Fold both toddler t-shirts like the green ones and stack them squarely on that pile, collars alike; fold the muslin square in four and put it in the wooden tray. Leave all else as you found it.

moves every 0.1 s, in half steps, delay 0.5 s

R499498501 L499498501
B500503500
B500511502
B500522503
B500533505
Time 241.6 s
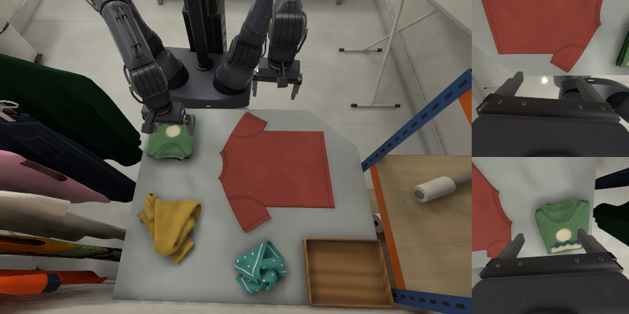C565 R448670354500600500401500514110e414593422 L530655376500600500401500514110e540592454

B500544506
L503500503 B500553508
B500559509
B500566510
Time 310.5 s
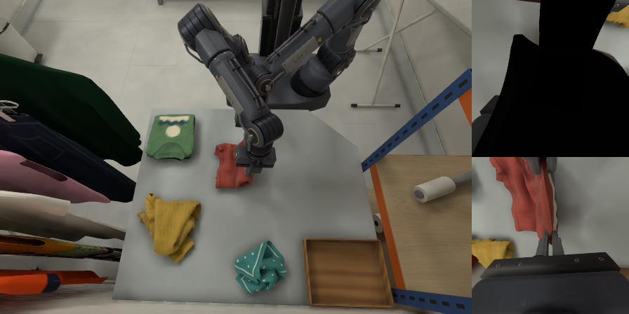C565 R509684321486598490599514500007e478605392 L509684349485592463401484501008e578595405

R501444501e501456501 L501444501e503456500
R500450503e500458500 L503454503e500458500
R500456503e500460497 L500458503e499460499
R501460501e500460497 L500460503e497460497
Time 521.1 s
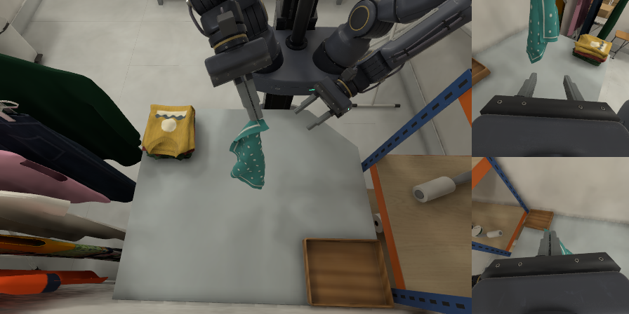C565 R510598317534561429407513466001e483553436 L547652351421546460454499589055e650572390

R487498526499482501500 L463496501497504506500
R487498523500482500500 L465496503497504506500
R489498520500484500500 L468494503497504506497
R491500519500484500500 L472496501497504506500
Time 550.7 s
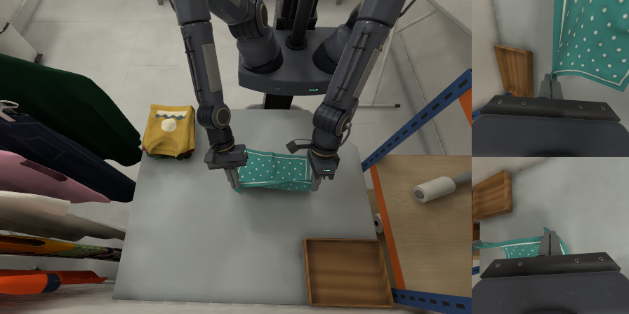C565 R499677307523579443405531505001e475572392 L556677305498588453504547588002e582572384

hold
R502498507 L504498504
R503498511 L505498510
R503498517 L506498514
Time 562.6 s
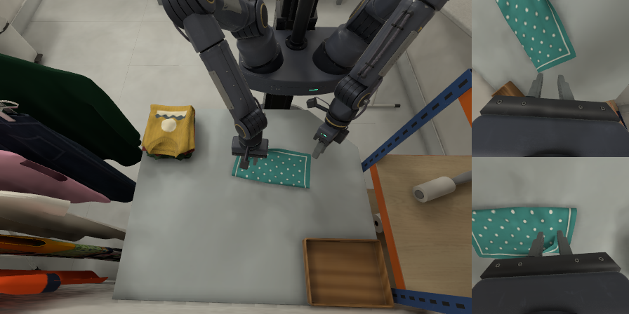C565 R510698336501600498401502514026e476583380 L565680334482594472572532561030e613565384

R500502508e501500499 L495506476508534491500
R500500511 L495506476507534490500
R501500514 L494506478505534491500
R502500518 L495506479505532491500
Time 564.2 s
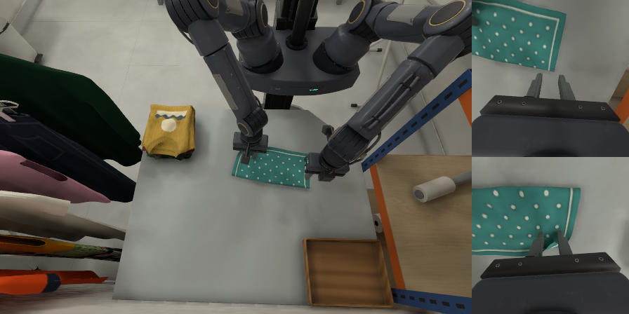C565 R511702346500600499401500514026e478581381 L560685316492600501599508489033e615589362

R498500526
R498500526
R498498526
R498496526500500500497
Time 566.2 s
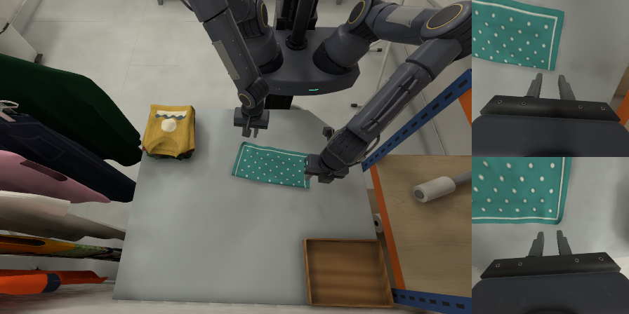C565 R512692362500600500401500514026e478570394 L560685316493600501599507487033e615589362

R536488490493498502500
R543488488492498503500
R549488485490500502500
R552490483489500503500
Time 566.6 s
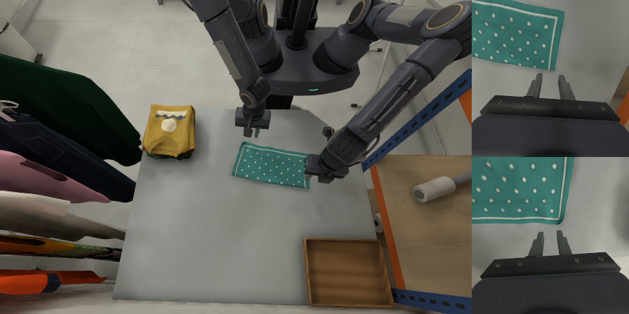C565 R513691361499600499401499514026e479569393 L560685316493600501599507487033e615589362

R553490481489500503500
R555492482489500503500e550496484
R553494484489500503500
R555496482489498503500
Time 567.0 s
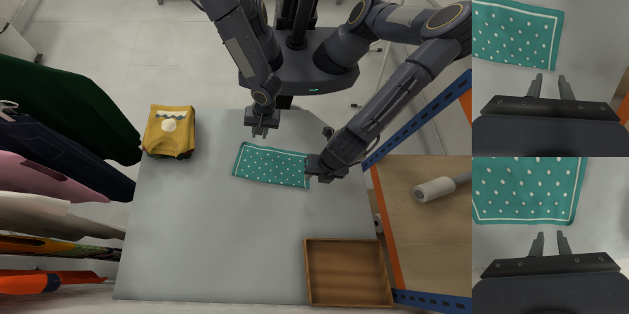C565 R521689359497600493401498514026e483568392 L560685316493600501599507487033e615589362

R554498480489498503500
R556498481489500503503
R560500479489500503500 L500502503
R564504478489498503504 L500506503
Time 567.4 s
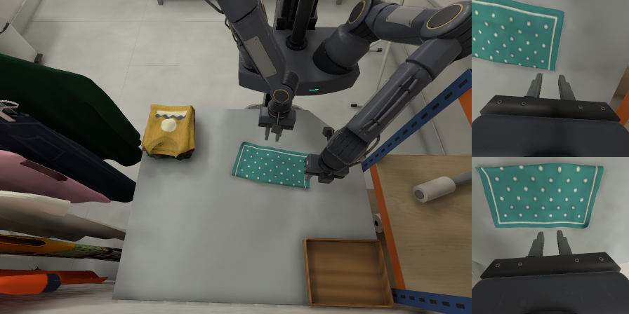C565 R532687355495599486401497514026e492567389 L560685316493600501599507487033e615589362

R564508475489498503500 L500512503
R564510475487500502505 L500516500
R559512478487500502500 L500522500
R550514481487500505500e562518492 L500526503500502500500
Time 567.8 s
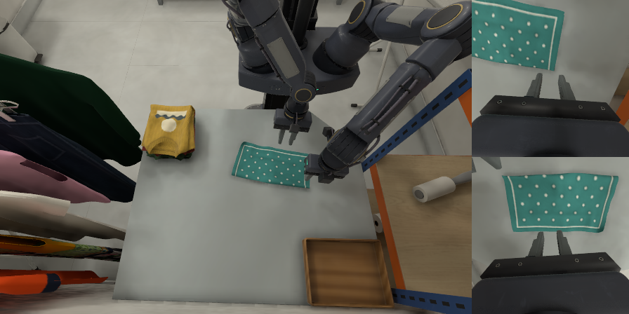C565 R543687350493597478401496514026e503568385 L560685316493600501599507487033e615589362

R538516486489500503500e556516495 L500530503
R524518492493498502500 L500528503
R511522497 L500528503
R507528498497500500500 L500530503
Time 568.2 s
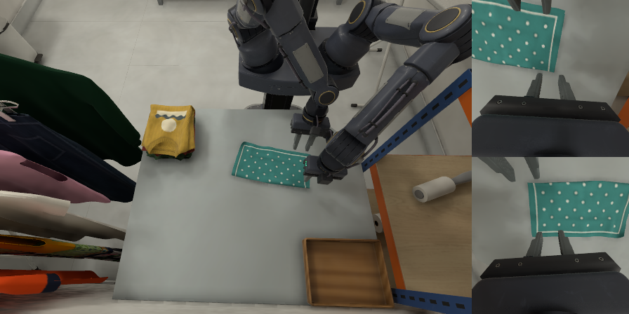C565 R557689345491595470401495514031e515571381 L560688316493600501599507487033e615590362

R504528498 L499526501
R504526501 L499524501
R501520501 L500518503
R500516503 L500514503
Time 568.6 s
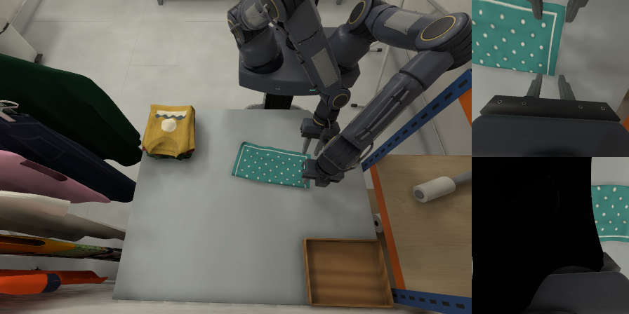C565 R564693342489593465401493513031e526575380 L560694316493600501599507486033e614593360

R499510501 L500508503499500499500
hold
hold
hold
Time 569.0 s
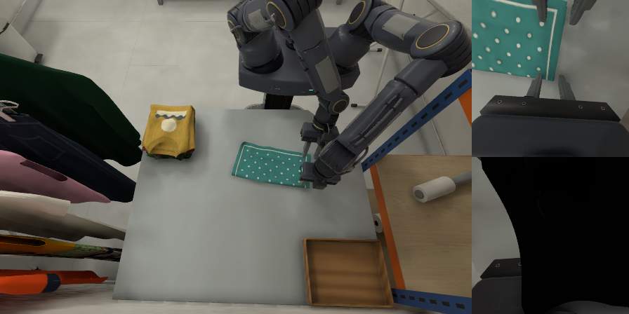C565 R565699342489592464401493514031e531579377 L560701316493600501599507486033e613597358

hold
hold
R499498501 L499498501
hold
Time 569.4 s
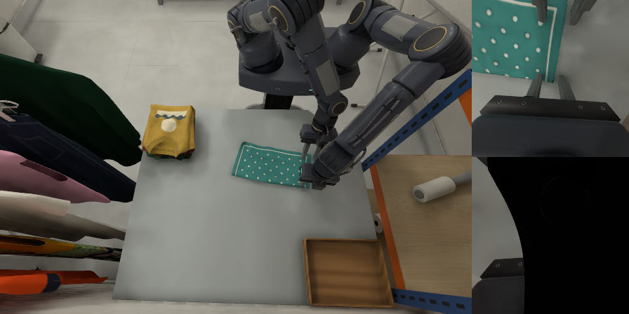C565 R565701341489592464401493514031e532580376 L560702316493600501599507486033e612597358

hold
R499500501 L499498501
L499500501
R497502500 L499502501
R497504500 L499504501
L499506501
R500502500 L500506503
R500504500 L500504503
R500504500 L499504501
R499504499500500500495 L499506501500500500494
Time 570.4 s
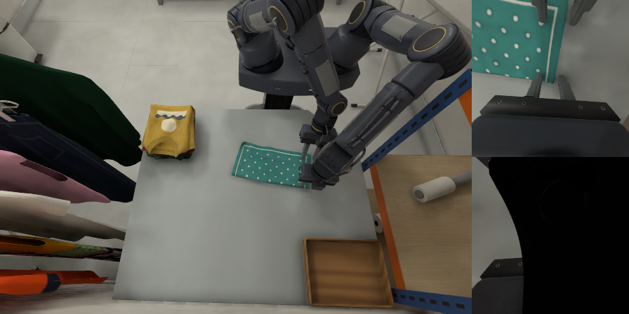C565 R564701341489592464401493514031e532580376 L560702316493600501599507486033e612598357

R497504500 L496506502
R494504500500500500490 L496506502500500500489
R494502500 L493504502
R493500502500500500493 L486502503500500503493
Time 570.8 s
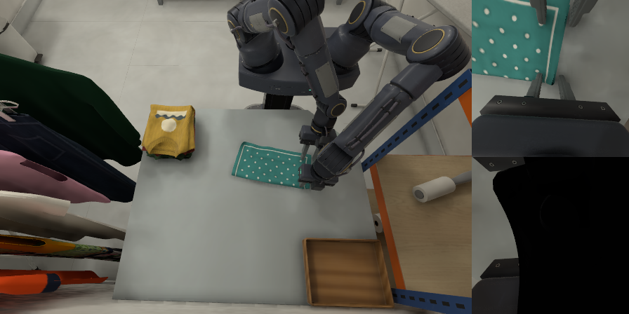C565 R564702341489592464401493514031e532581376 L560703316493600501599507486033e612598357

R490502502 L485502505
R493502502500500500496 L489502503500500503493
R492502503 L490502505
R493504502500500500496 L492504503
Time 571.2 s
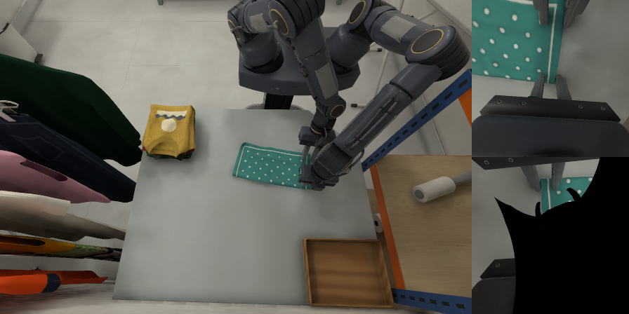C565 R564703341489593464401493513021e532581375 L560704316495600501599505486023e611599357

R492502503 L492504503500502500497
R492504503 L492504503500502500495
R492504503 L494504503
R492504503 L494504503
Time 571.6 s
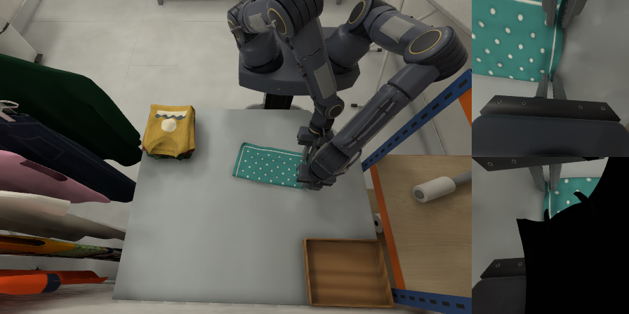C565 R562703341489593464401493513011e531581375 L558704316493600501599507486010e610599357

L494504503
R494504503
hold
hold
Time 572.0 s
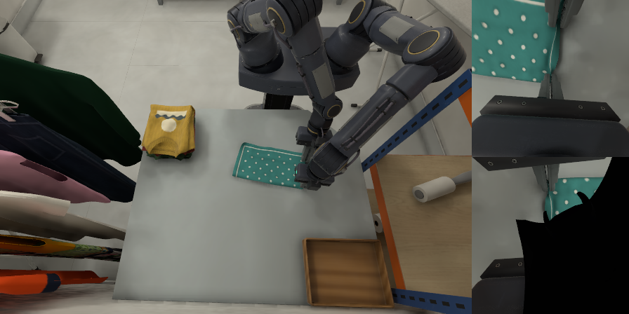C565 R561703341489592464401493513005e531581375 L557704317493600501599507486002e610599357

hold
R492500503 L494500503
R489494503 L490494505
R485488505500500497500 L485488505500500497500
R483482506 L485480505498500496500
R479476508498502496500 L480474506498500496500
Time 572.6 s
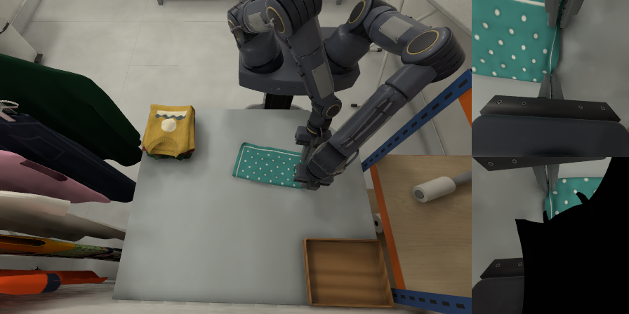C565 R561703341489592463401493513005e531581375 L556704317493600501599507486002e609599357

R478472506498502496495 L478470506498502496500
R476470508500502494500 L475470507498502496500
R476472508 L475470507498500496500
R478472506498500496500 L475470507500500494500
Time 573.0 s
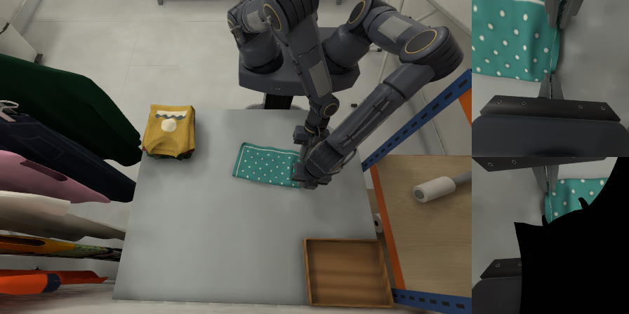C565 R559701341490593464401494513005e529579376 L554702317494600501599506486002e608599357

R478472506498500496500 L475470507
R476470505498502496500 L475470507498502496500
R476472505501502496500 L478470506498500496500
R475472507501502496500 L475470507498500496500
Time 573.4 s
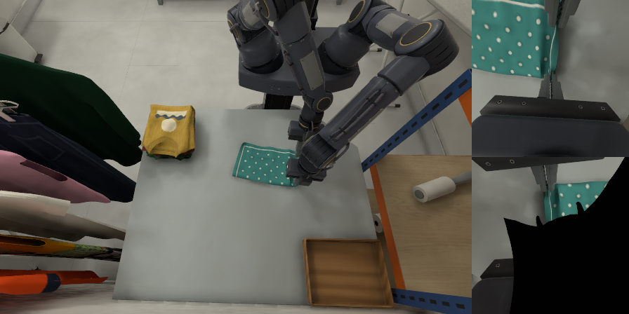C565 R554696342492593463401498515003e523574379 L550696318497600500599503485002e604596359

R476472508498502496500 L476470508500500494500
R480474506498500496500 L478474506
R483478506 L483478506500502497500
R487484505500500497500 L487484505
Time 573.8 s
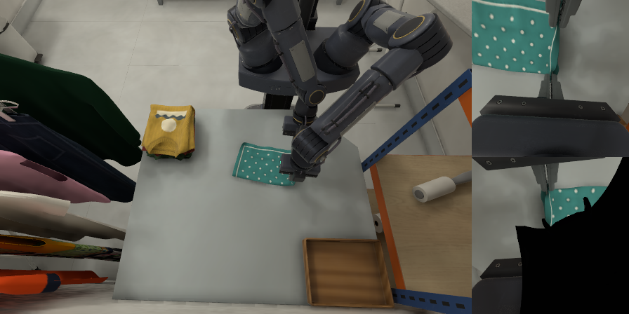C565 R549690343495593462401501515003e516570383 L544690319501600499599499484002e600594360

R492488503 L492488503
L496492502499500499500
hold
hold
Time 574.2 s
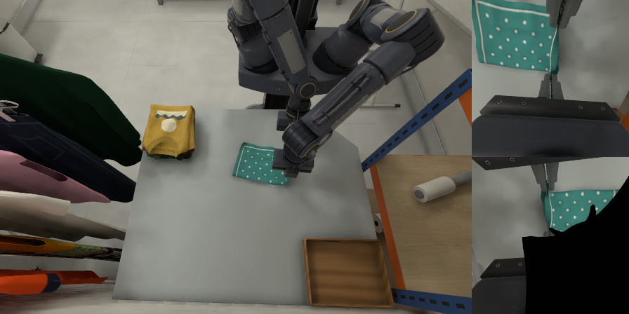C565 R544684344498593463401504516003e508565389 L539684320504600499599496484002e594592363

hold
hold
hold
hold
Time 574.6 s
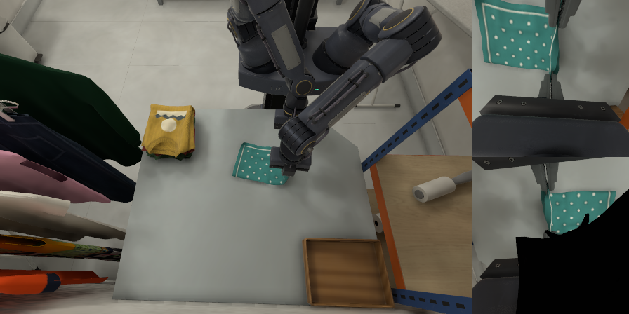C565 R543683345498593462401505516003e506564390 L538683321505600499599495484002e593591363

hold
R500496503 L499494504
R499490504499502499500 L496490504501500499500
R495486506 L493486505
R490484507500500497500 L489484503500502497500
R483482506500500497500 L483480506
R478482506498500496500 L476482508500500497500
R472488510498502496500 L471488508498500496500
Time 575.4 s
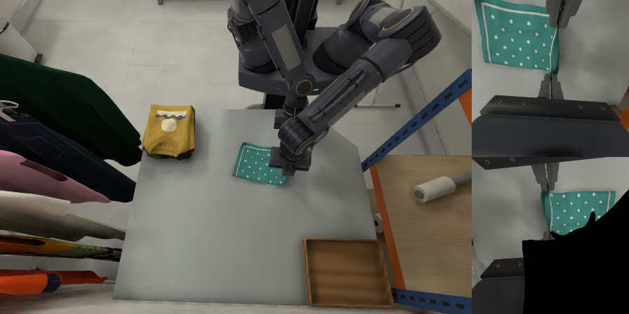C565 R543683345498593462401505516003e506564390 L538683321505600499599495484002e593591363

R469496510498502496500 L468496508498502496500
R468506508498502496500 L468506508500502494500
R471514508 L469512507
R473518508500500497500 L472518510498500496500
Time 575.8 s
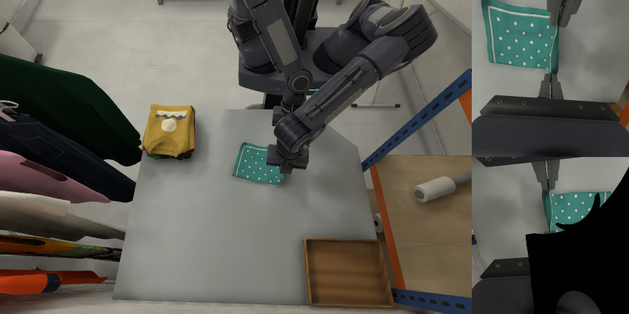C565 R541680345500592462402507517003e503562394 L535680321506600499598494483002e591591364

R475520509501500496500 L473520508498500496500
R475522509500502494500 L473524508498502496500
R476524508498502496500 L475524507498502496500
R476524508498502496500 L475524507498500496500
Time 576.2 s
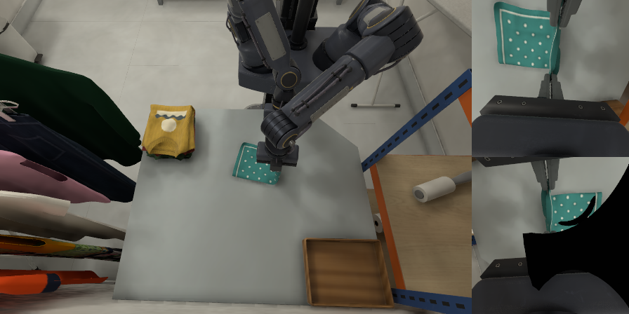C565 R535679347502592461402510518003e498560397 L529679323509600498598491482002e584593365

R476522508 L476522508498500496500
R476520508498500496500 L476522508498502496500
R476522508498500496500 L473522508
R476524508500502494500 L473524508498500496500
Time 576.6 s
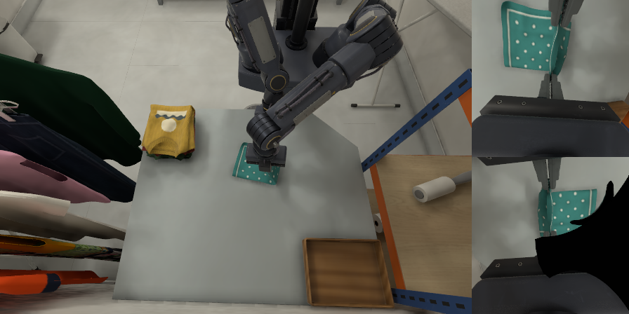C565 R529683348505592461403513518003e496561397 L523683324512599498598487482002e577598365

R478522506 L475524507498500496500
R476522508498500496500 L476524508498502496500
R476522508498500496500 L478522506
R478520506498502496500 L476520508500500497500
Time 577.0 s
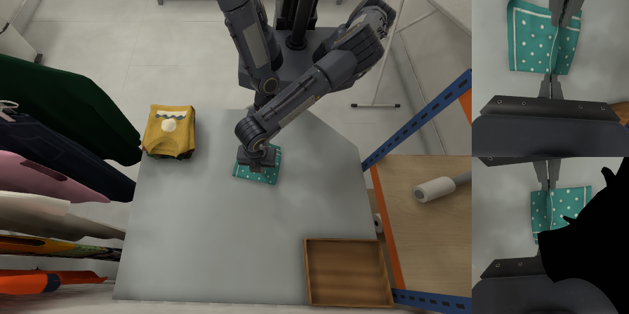C565 R524688349507591460403516519003e492564394 L518688325516599497597484481002e571603367

R480518506500502497500 L478520506498500496500
R483516506500500497500 L482518508
R486512506500500497500 L487512505499502499500
R490510505 L492508503
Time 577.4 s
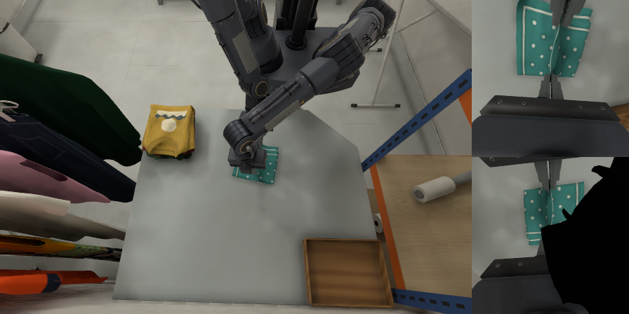C565 R518694351510591459404519519003e480571391 L511694327519598496596481480002e562612369

R493506505 L493506505500500497500
R497502503499500499500 L497502503
hold
R501500501500500500500 L503498500
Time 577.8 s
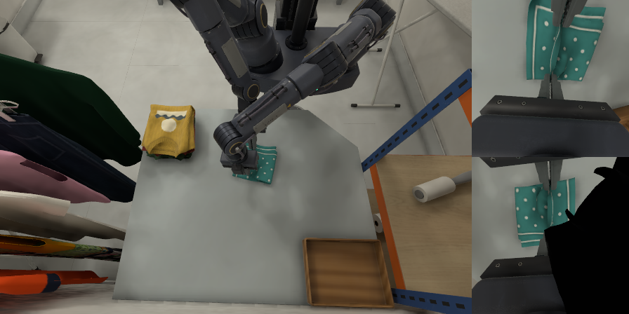C565 R513697352512590459404522520003e474575390 L507698328521598496596478480002e557619372

hold
hold
hold
hold
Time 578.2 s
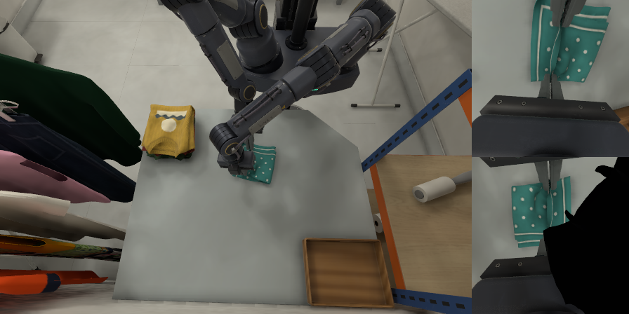C565 R512699352513590459405523520003e471576390 L505700328523597496595477480002e555622373

L503498503
hold
L504498501
hold
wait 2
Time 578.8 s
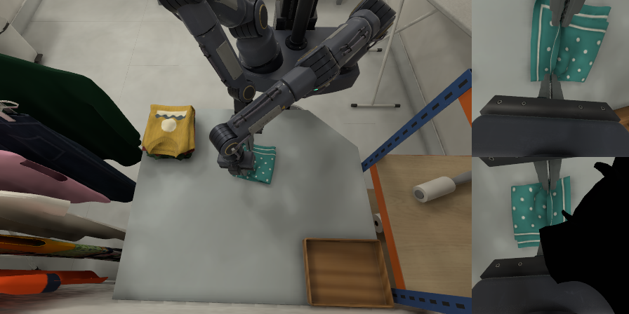C565 R512699352513590459405523520003e472576390 L505700328523597496595477480002e555622373

R499498501 L499498501500500503500
R494498503500500503500 L496498502
R492498503502502504500 L493498502500502506500
R490500505502502507500 L490500505502502507500
